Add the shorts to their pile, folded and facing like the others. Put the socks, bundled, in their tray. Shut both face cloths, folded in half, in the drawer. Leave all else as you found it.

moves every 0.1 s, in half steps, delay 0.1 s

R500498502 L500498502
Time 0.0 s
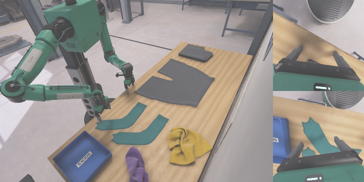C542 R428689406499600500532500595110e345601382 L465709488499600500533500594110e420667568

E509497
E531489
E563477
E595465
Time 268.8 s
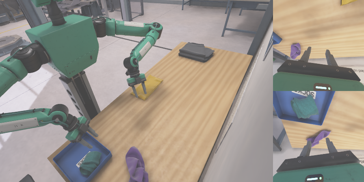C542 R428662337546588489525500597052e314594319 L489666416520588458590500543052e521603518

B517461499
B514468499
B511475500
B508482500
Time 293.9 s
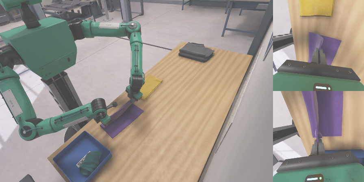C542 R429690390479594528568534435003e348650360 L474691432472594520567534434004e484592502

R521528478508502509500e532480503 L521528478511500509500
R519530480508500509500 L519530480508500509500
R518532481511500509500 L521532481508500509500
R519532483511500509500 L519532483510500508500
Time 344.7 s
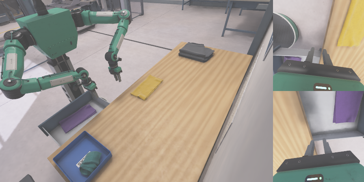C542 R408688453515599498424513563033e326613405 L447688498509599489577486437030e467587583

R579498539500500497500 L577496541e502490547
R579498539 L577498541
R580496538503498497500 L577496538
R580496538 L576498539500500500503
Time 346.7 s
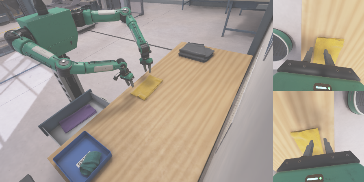C542 R469693481519598502423514562036e372618452 L506694527508599489577486438039e466590604

L497498500
L496498498
hold
hold
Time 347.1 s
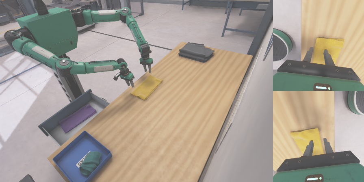C542 R469693481519598502423514562036e372618452 L506694526508599489577486438039e466590604

hold
L497498500
R497508500e504512504 L497508500e502512493
R496524498e504528504 L497524500e502528493
R496536498e503540506 L497536500e500542494
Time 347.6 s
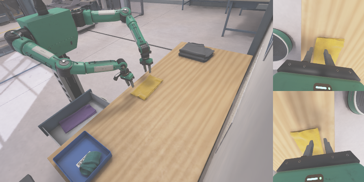C542 R469695481519598502423514562036e372621451 L506696526508599489577486438039e466592604

R497538500e503542506 L497538500e500544494
R496532501e503536506 L497530500e500538494
R497514500e501520507 L497514500e500522494
hold
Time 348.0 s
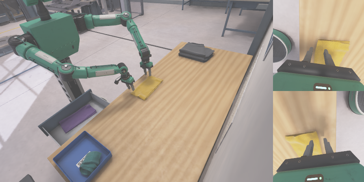C542 R469703481519598502423514562036e372628451 L506704526508599489577486438039e466599604

hold
hold
hold
R499506499500498506500 L497504503503498503500
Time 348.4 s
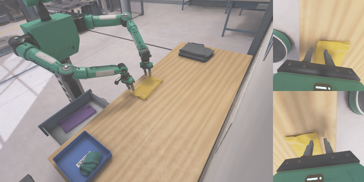C542 R469703481519598502423514562036e372628451 L506704526508599489577486438039e466599604

R500514497498496510500 L495510507505496506500
R501516499498496513500 L495514507505494506500
R500516497499496511500 L494514505504494507500
R497512500498498507500 L496510504
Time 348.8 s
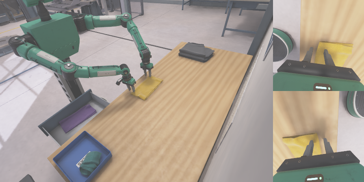C542 R470706480512599502421508560036e375628460 L506707528505600492580492440039e466601601

R494510500498500504500 L496508501501500501500
R494508500500500503500 L497508500503500500500
R496508498500500503500 L499508499501500501500
R496506498 L497506500501500501500
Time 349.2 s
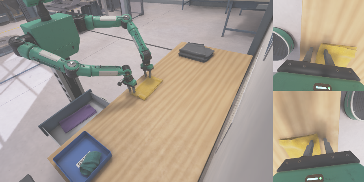C542 R470708480508600502420506560036e377628465 L506709528503600494580494441039e466603600

R494506500500500500503
L497502500
R496504498
hold
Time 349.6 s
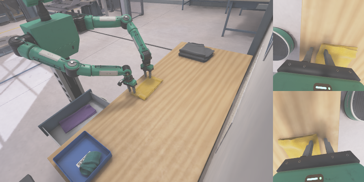C542 R470709480508600501420506560039e377628465 L505709528503600494580494441039e466603599

hold
R497504497501500501495 L499502499500500500495
R499504496501500501491 L500502500500500500491
R499506499 L501502499
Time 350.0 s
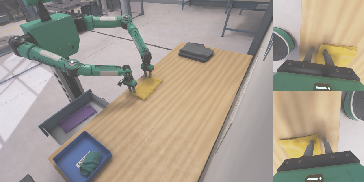C542 R471708480508600501420506560030e377628466 L506709527503600493580494441030e466603599

R497506497500500500495 L500502500501500501495
R497506497 L500502500
R497506497501500501496 L500504500501500501496
L501504499
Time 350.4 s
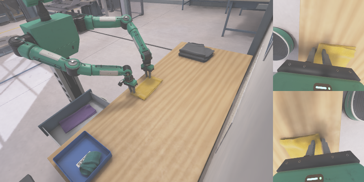C542 R471708479508600501420506559021e378628467 L507709527502600494580494441021e466604598

R497506497500500500495 L500502500500500500495
R499506496 L501502499
R497506497500500500494 L501504499501500501495
R499506496
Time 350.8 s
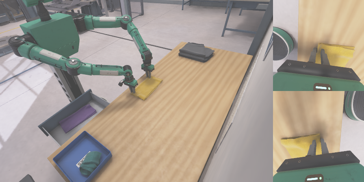C542 R472708479508600501420506559015e378627468 L507709527502600494580495441012e466604598

R499506496501502501494 L500504497501500499497
R499506496
R499506496500500500500 L501504499
hold
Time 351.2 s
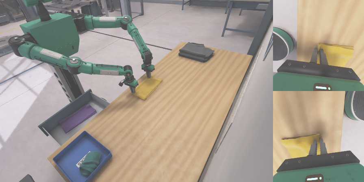C542 R473708479508600501420505560011e379627471 L508709526503600494580494441009e466604597

R496506498500500500494 L500504500500500500495
R496506498500500500494
L497502500
hold
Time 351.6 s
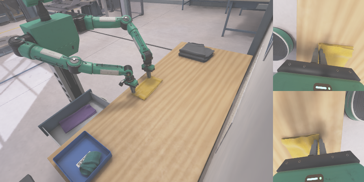C542 R473708479508600501420505559008e379627472 L508709526503600494580494441005e466604597

hold
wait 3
R494502497499500499500 L499498501
R494492497499500496500 L497490500497500497500
R494486497497500494500 L499482499496500496500
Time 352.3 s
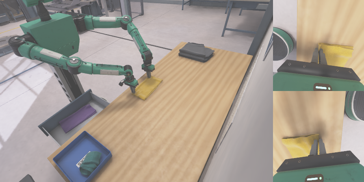C542 R473707478509600500420507559005e378627468 L508708526504600493580492441005e466603598

R494480497495500494500 L499476499496500496500
R496476501495502494500 L497474500495500494500
R496474501497500494500 L497474500496500493500e500482508
R494476500497500494500 L497476500496500493500
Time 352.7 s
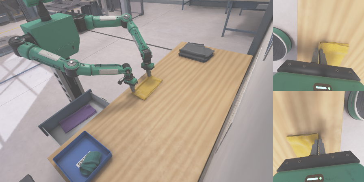C542 R473703478513599497420512559004e376626461 L508704526508599490580488441005e466600602

R497476500496500493500 L496478498496500496500
R497482500 L499482499497500497500
hold
R496496501 L497496500
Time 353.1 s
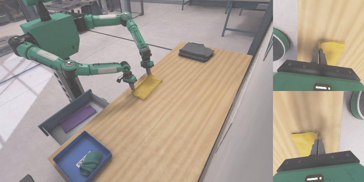C542 R473700478516599495421516559003e376625457 L508701526510599488579485441005e466598604

L497498500499500499500
hold
hold
hold
hold
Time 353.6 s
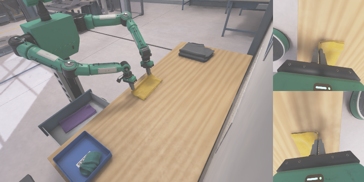C542 R473700478516599495421515559003e375625457 L508701526510599487579484441005e466598604

R496498498
hold
hold
R494496500
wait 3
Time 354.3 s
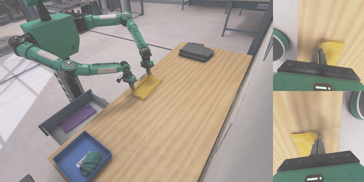C542 R472700478516599495421515559003e375625457 L508701526510599487579484441005e466598604

R502476496496500496500e506484497 L502474496499500496500
R506452492493502493500e505472487 L508452490495500491500
R506442489492502491500e505470485 L509442489492500491500
R505444490493500493500 L506444492493500493500
